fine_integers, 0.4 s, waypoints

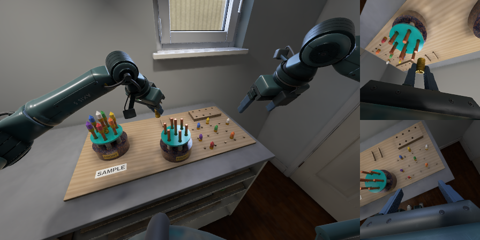R 429 -306 286, 44 -1 -90, -3 -100 0, 90. L 535 18 240, 43 -31 -85, 59 81 0, 20. Base. Head -8 36. Camera 116 -12 494, 80 -11 -59, -14 -99 0
42866,-30614,28551,30518,-413,7132,9028,53456,1789,24005,8052,24764,-2238,1982,0,0,0,-1381,6339

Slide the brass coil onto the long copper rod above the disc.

42915,-30650,28568,30523,-412,7137,9028,50813,-3710,23732,9006,24491,-2520,1466,7,14,-3,-1398,6341
